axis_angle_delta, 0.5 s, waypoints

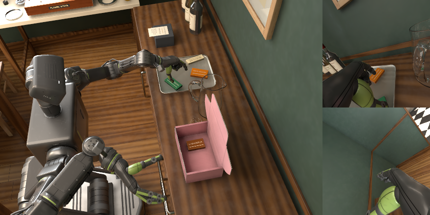R 387 -367 396, 100 -3 -9, -5 -94 -33, 96, tips 15 -12 123, 21 106 124, 4 106 125, -13 107 122, -28 104 102. L 553 287 121, 36 -12 -93, -83 -50 -26, 52, tips 15 -1 124, 15 -93 126, 6 -44 74, -10 -41 66, -21 -39 60. Base. Camera 384 -753 1243, 4 60 -80, 99 -14 -6

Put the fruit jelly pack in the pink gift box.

right position: 0.1 0.0 0.0
left position: 10.6 9.4 -2.9; rotation: -0.44 0.08 0.89 35.2; thumb: 0.0 0.0 0.0; index: 0.0 0.0 0.0; middle: 0.0 0.0 -0.1; ring: 0.0 0.0 0.0; little: 0.0 0.0 0.0
base: 0.0 0.0 0.0
